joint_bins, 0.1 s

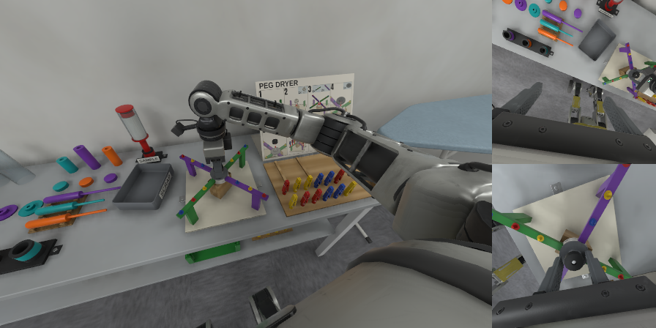R joints 69 26 -67 94 72 -104 166, 459 -96 119, 0 0 -100, 97 -25 0, 41. L joints 142 37 -116 79 -52 106 -142, 437 230 425, 0 0 -100, 0 -100 0, 110. Torso joints 380. Base. Head -24 45. Camera 114 -33 475, 65 -29 -71, -41 -91 0

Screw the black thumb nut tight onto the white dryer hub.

130 129 126 128 130 129 98 94 128 128 128 128 128 128 128 255 128 128 128 128 128 128
